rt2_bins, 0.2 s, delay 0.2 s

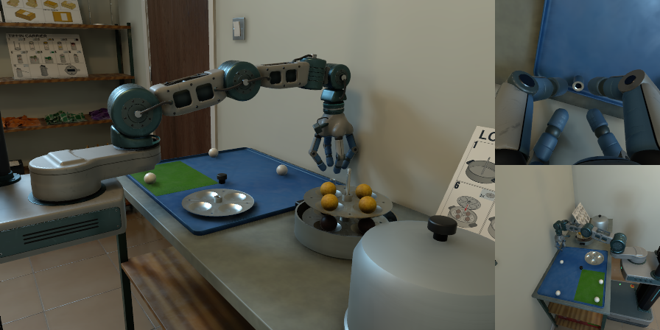R 783 -91 893, 8 -1 -100, 46 89 3, 42, tips 0 -30 158, 31 0 157, 0 31 158, -30 0 157. Base. Camera -79 -905 1243, 54 79 -29, 83 -56 1

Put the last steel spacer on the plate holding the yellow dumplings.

0 128 129 116 128 128 128 210 128 130 127 126 128 127 128 125 127 131 128 127 128 128 128
